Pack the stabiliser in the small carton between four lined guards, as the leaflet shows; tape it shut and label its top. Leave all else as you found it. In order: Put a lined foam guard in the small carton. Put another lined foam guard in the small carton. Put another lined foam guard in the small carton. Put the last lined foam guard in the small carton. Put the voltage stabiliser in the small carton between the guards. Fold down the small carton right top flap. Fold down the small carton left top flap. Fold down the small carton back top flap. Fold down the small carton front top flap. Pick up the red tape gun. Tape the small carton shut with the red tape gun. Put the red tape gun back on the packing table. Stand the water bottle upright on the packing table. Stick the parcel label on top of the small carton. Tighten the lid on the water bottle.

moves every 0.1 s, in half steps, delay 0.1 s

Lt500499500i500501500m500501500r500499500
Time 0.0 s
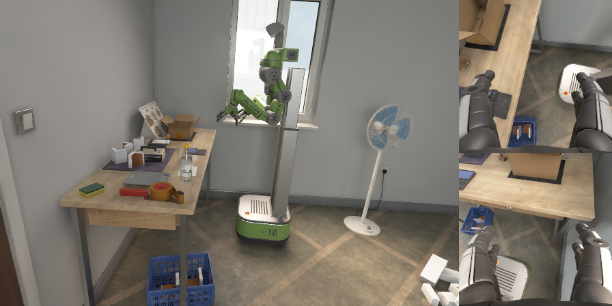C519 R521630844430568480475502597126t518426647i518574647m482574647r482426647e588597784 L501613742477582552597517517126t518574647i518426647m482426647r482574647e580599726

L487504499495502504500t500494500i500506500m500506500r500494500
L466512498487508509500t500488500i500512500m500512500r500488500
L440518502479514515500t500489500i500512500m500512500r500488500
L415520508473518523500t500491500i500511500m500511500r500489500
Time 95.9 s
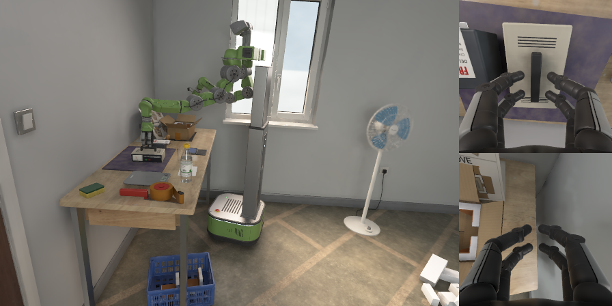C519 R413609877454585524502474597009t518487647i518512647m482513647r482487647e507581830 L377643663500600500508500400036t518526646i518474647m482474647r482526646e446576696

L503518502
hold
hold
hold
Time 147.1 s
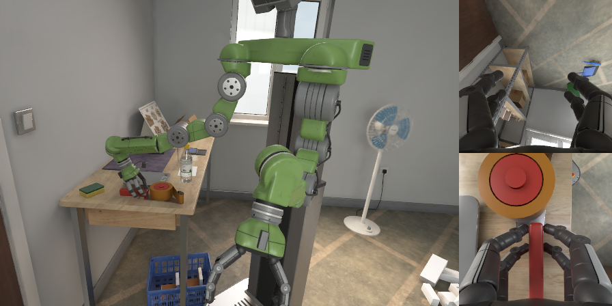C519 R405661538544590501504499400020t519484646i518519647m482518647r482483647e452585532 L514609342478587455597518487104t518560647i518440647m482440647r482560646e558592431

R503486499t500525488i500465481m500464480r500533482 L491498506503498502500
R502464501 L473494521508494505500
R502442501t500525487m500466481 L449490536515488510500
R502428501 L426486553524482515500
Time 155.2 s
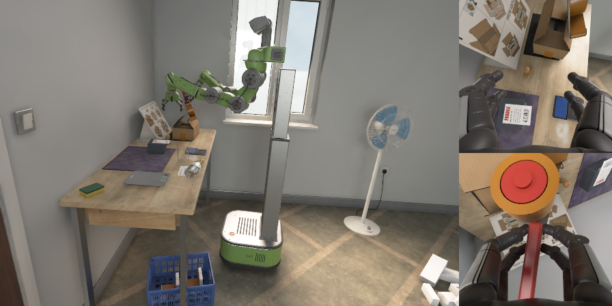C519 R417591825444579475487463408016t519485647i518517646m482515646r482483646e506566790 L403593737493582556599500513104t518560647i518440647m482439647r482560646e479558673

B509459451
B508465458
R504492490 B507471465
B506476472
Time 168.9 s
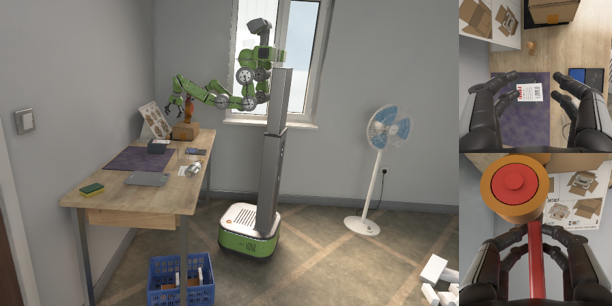C519 R417590830416554510487499401015t519483647i518515645m482515646r482484646e532589792 L406601715475592532596527497055t518536647i518465646m482465647r482536647e492570688

L491500402463488536500
L494500420470492528500
L496500443477494521500
L498500470485496512500
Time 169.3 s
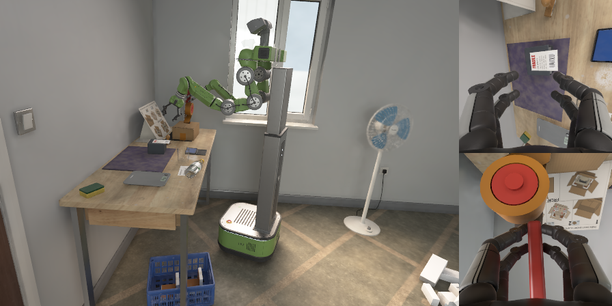C519 R417590830416554510487499401015t519483647i518515645m482515646r482484646e531589792 L404601695452588507587548494055t518536647i518465646m482465647r482536647e503579686

hold
L501500498
hold
hold
Rt499527486i499471486
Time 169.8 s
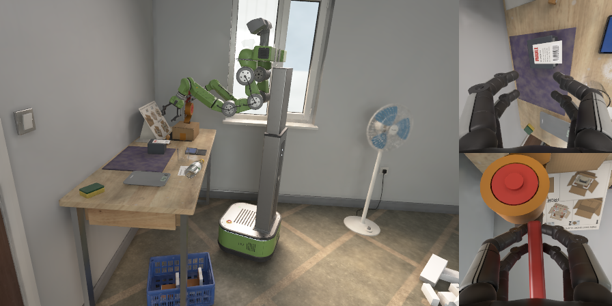C519 R417590830416554510487499401015t518483647i518515645m482516646r482484646e531589792 L403601694450587504587550493055t518536647i518465646m482465647r482536647e504580686

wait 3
R502502497503498499500
R501500484504494498500
R500500467505490496500
R498500454507492497500
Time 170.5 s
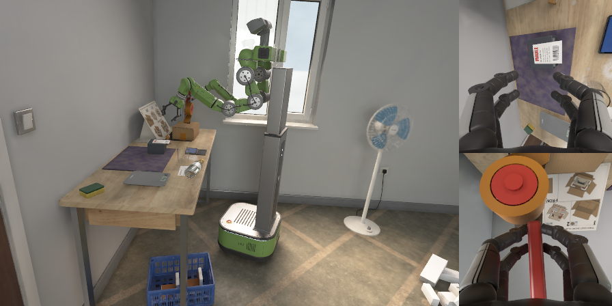C519 R416590827417554509490501401015t518483647i518515645m482516646r482484646e531589792 L403601694450587504587550493055t518536647i518465646m482465647r482536647e504580686

R498500451508496498500
R499500450508500498500
R499500445507500500500
R496502431507500500500
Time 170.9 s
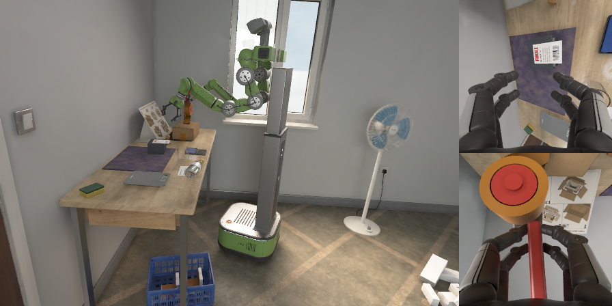C519 R416589817417555510492506400015t518483647i518515645m482516646r482484646e532590788 L403601694450587504587550493055t518536647i518465646m482465647r482536647e504580686

R495502419508500498500
R494504409510500499500
R494504411510500499500
R497504441
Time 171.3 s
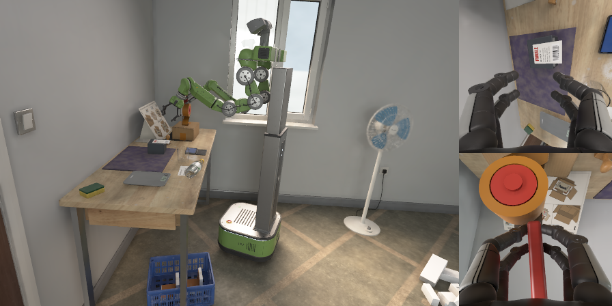C519 R414589800417554513492512401015t518483647i518515645m482516646r482484646e534591782 L403601694450587504587550493055t518536647i518465646m482465647r482536647e504580686

Rt501528486i499472487m499465479r499531483 Le488528500
Le488528500
hold
hold
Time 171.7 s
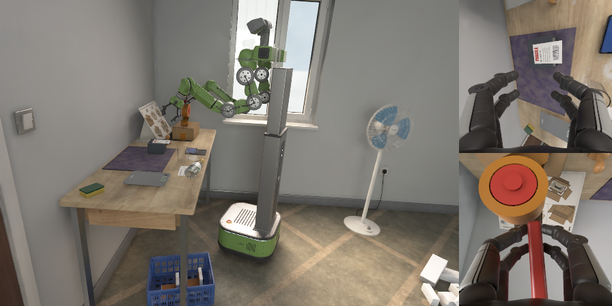C519 R414589795417554514492514401016t519483647i518515645m482516646r482485646e534591780 L403601694450587504586550494055t518536647i518465646m482465647r482536647e503582686

R500504462503500499500
R498506425507500500500
R494506411508498498500
R494506423508498498500
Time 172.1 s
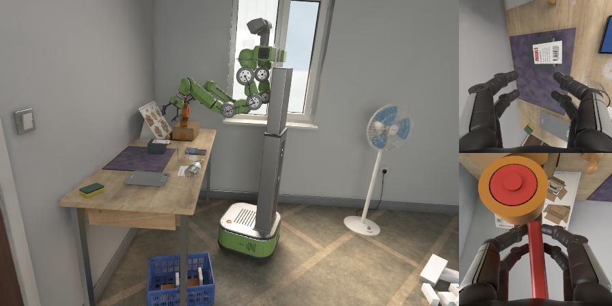C519 R413589783417554516493518402016t519483647i518515646m482516647r482485645e533591776 L404601694450587504587550493055t518536647i518465646m482465647r482536647e503583686

R496506436507500500500
R497506444507500500500
R498504451508500498500
R499494452512500500500i499470486m499464479r499531484
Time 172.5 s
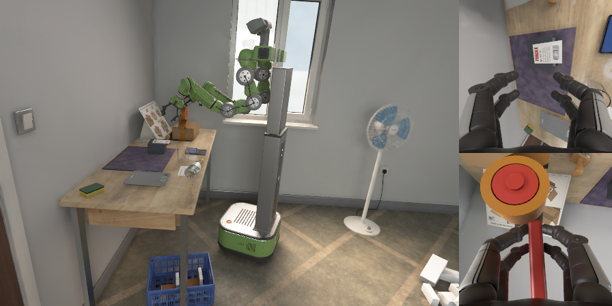C519 R412591772418554519493523403016t519484647i518516646m482516646r482485645e533591773 L403601693451587504587550493055t518536647i518465646m482465647r482536647e503583686

R502496452519500500500
R502502452524498499500
R499502452527498498500
R498506454527500498500
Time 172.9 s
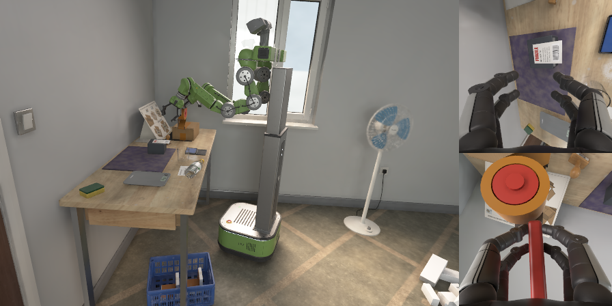C519 R412592763419552526493537407015t519484647i518516646m482516646r482485646e530590768 L403601693450587504587550494055t518536647i518465646m482465647r482536647e503583686

R499508457526500500500
R501516461524500499500
R502518463524500499500
R502520466524500499500
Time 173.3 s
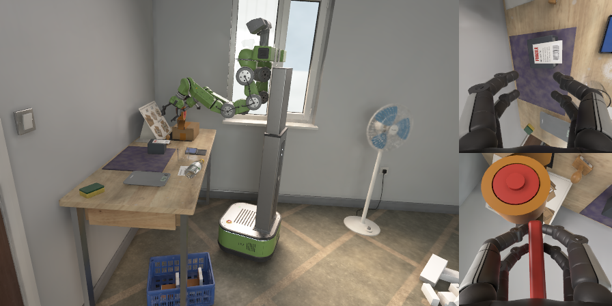C519 R411595754419547535494553415015t519484647i518516646m482516646r482485646e528590763 L403601693451587504587550494055t518536647i518465646m482465647r482536647e503583686

R501522468522500499500
R501524468522498499500
R500524469522498499500
R502526475522500499500
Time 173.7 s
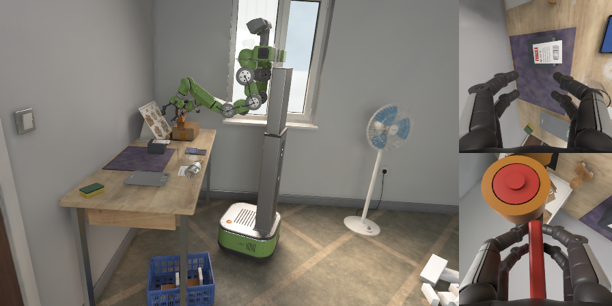C519 R410600747419542542495565425015t519484647i518516646m482516646r482485646e527590758 L403601693451587504587550494055t518536647i518465646m482465647r482536647e503583686

R504530479520500498500
R503530483520500498500
R503528488523500498500
R504524490525500497500
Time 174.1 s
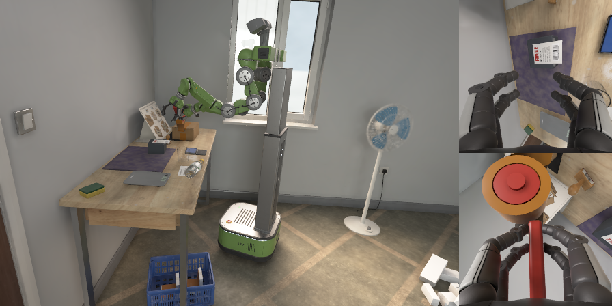C519 R410606743420536548495575434015t519485646i518516646m482516646r482485646e525591755 L403601693451587504587550494055t518536647i518465646m482465647r482536647e503583686

R503520495532500499500
R503516499537500497500
R504514505537500497500
R504512505530498498500
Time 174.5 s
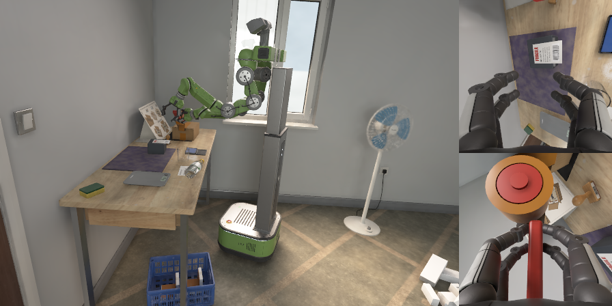C519 R410611742421525556497589455015t520486646i518517646m482515646r482483647e523591751 L403601693451587504587550494055t518536647i518465646m482465647r482536647e503583686

R505518508t499525486i500467485m500466481r500534481
R506522513504500500500
R505522518497500501500m500468482
R506518520494500501500
